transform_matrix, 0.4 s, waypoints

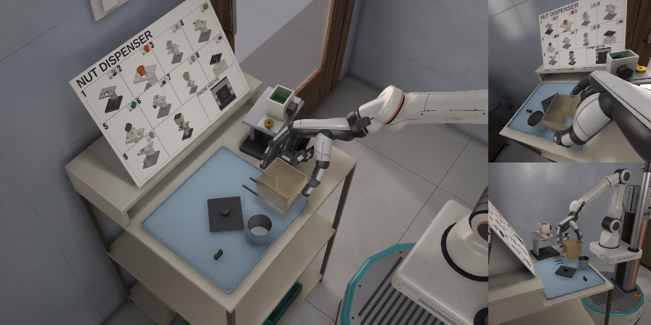R 503 229 107, -1 74 -68, 100 1 0, 70, tips 21 4 177, 21 129 178, 9 62 105, -14 57 94, -31 55 84. Camera 114 838 1138, 38 -45 -81, -76 -65 0
matrix: -0.008 1.000 -0.013 0.503 0.675 0.015 0.737 0.229 0.737 -0.003 -0.675 0.107; gripper: 0.070; thumb: 0.021 0.004 0.177; index: 0.021 0.129 0.178; middle: 0.009 0.062 0.105; ring: -0.014 0.057 0.094; little: -0.031 0.055 0.084

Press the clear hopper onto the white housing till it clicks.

matrix: -0.007 1.000 -0.011 0.503 0.675 0.013 0.738 0.230 0.738 -0.002 -0.675 0.104; gripper: 0.067; thumb: 0.021 0.005 0.177; index: 0.021 0.128 0.178; little: -0.030 0.055 0.084
